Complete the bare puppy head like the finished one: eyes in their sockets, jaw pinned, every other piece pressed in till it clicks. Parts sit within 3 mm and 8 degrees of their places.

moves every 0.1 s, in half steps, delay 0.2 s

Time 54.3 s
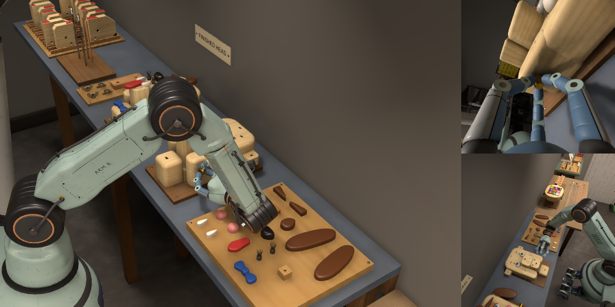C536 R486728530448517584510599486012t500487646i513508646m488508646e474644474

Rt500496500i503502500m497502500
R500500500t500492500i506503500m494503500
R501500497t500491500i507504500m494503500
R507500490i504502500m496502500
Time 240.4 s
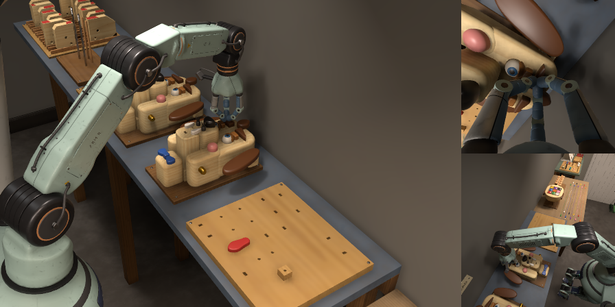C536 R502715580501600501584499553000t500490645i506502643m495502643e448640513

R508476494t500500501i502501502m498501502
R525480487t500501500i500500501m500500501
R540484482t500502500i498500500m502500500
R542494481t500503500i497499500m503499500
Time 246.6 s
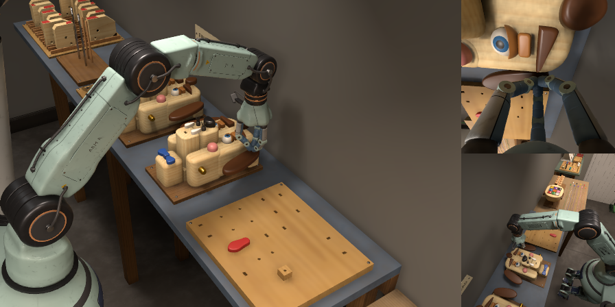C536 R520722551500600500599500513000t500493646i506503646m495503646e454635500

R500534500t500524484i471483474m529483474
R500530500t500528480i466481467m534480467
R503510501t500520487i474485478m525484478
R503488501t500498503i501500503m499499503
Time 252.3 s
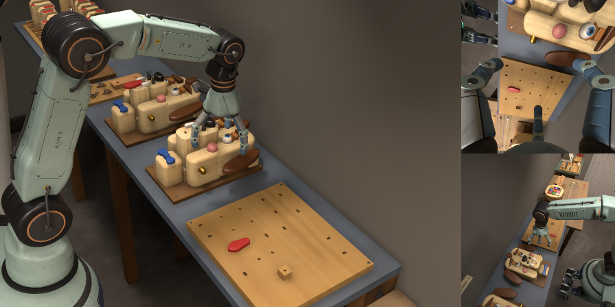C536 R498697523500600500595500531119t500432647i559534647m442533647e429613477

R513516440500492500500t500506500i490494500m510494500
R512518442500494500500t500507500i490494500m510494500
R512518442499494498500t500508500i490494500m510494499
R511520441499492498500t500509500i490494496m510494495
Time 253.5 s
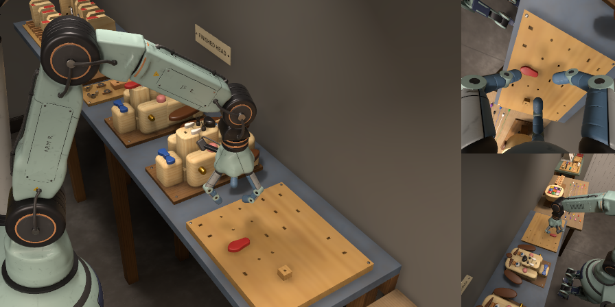C536 R505713485500600501589499546052t500464639i528516634m472516633e429611469

R506550469499492498500t500500499m499501500
R504556474499494498500
R503558481500496500500
R502556490500496500500
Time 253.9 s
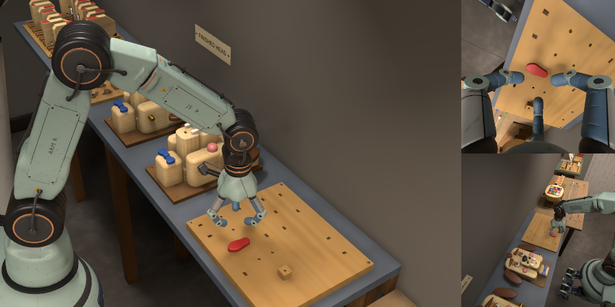C536 R506724477500600501586499552047t500467636i526515632m474516632e435613468

R501544497t500500499
R500530500
hold
R500504500
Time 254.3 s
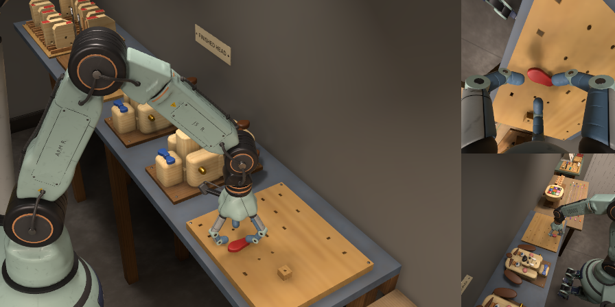C536 R507735475500600501584499553048t500468633i527516632m472516632e441616468

R500500500
hold
R500500500
R499510498
R499522498
R500528500
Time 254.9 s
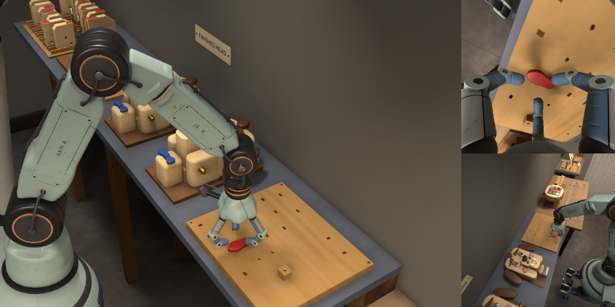C536 R507736475500600501585499553048t500468633i527516632m472516632e442617469

R500526500t500505500i496497501m504497501
R500520500
R500512500t500504500
R500506500t500506500i495497500m505497500
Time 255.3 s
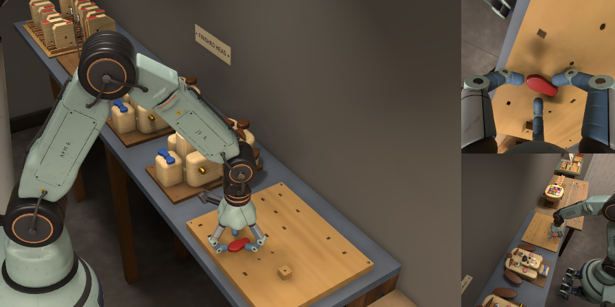C536 R507741475500600501585499553047t500468633i527516632m473516632e445618469

Rt500501500i495497500m505497500
R500502500i495497500m505497500
R503504501i495497500m505497500
Ri499500499m501500499
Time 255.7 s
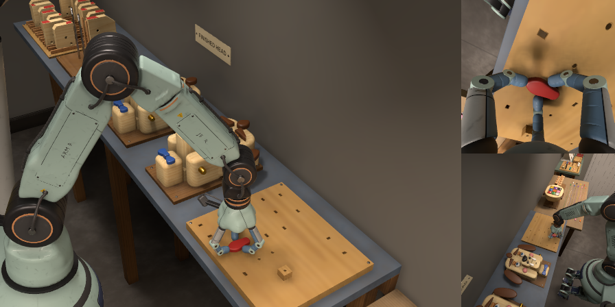C536 R507743475500600501585499553035t500474633i522512633m478512633e446619469

R500504500t500504498i495498497m505498497
Rt500509496i490495493m510495493
R500504500t500511495i487493492m513493492
Rt500510496
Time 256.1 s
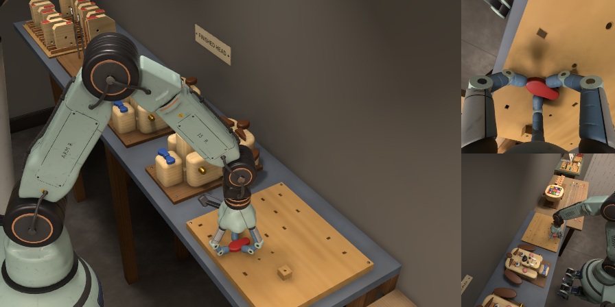C536 R507743475501600501585499553032t500473632i520511633m480511633e447619469

hold
R501502502t500509496i487493492
R501494502
R500482500
R501462502
R501444506
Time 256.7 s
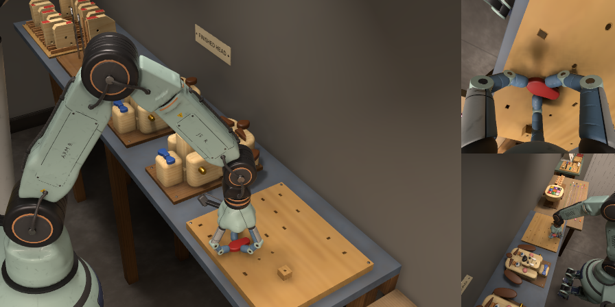C536 R507742475500600501585499553030t500475632i520509632m480509632e446619469

R491426519t500506497i485496491m515496491
R481414532
R472414550
R465420564
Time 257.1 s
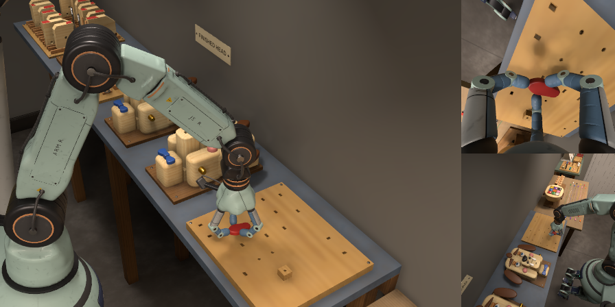C536 R505729478501600501585499553029t500477631i520509632m479509633e439615469

R462430572
R460436577
R457442580
R456446583t500505498i484497491m516497491
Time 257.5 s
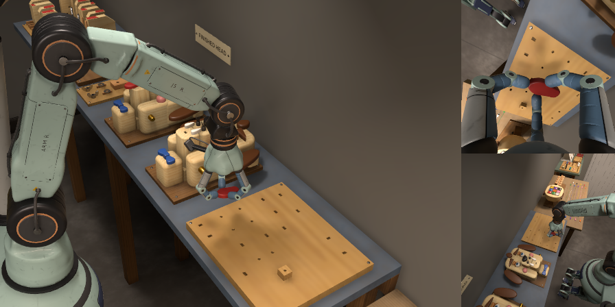C536 R498712492501600500585499553029t500477631i520509632m479509633e425610469

R455450586
R453452586
R452456589m516497491
R453460591501500502500
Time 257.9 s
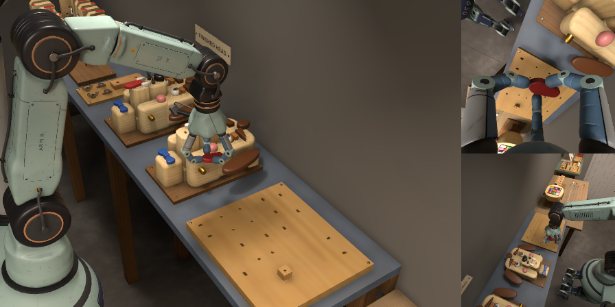C536 R488700511501600500585499553029t500477631i520509633m479509633e418608469

R451468592
R451476592i484497491
R454490588m516498491
R457504580
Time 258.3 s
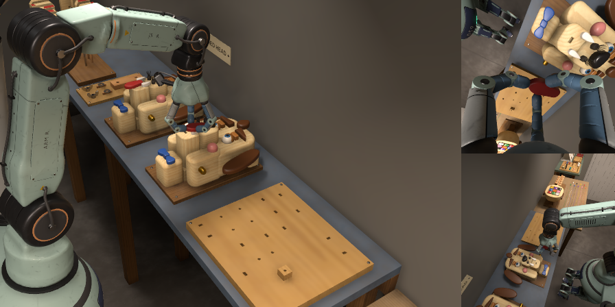C536 R477691531501600500585500553029t500477631i520510633m479509633e418608471

R467520560t500504499
R479534537t500503499
R490534517m517497490
R497528503
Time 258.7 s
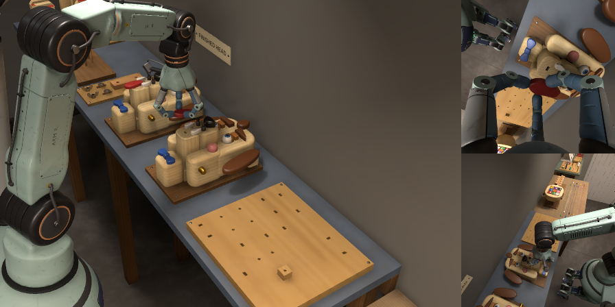C536 R469693546500600500585500553029t500478631i520510633m480510633e420610477

R500516500
Rm517498490
Ri483497490
Rt500502499
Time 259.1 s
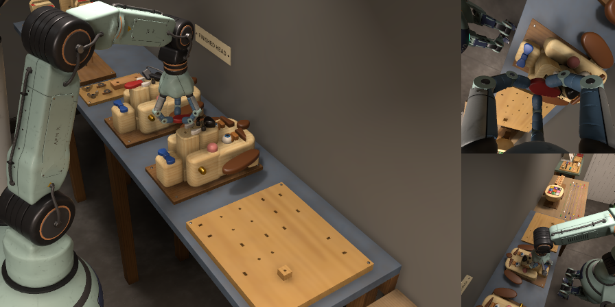C536 R468698547500600500585500553029t500478632i520510633m480510633e421611479

R502502499
R501512497497502499500
R501524497496504500500i483498490
R502532499496504500500
R502534499
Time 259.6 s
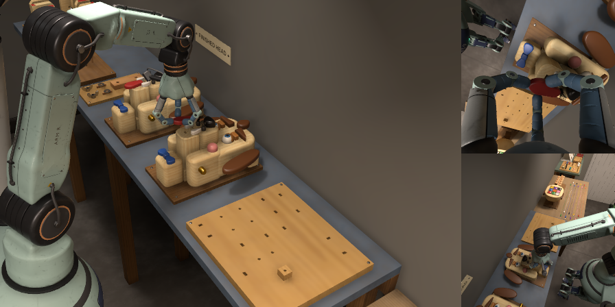C536 R468700547500600499585500553029t500478632i520510633m480510633e422611480

R502526499
R499518498t500501500
R500512500
R500508500t500505497i486494492m513494492
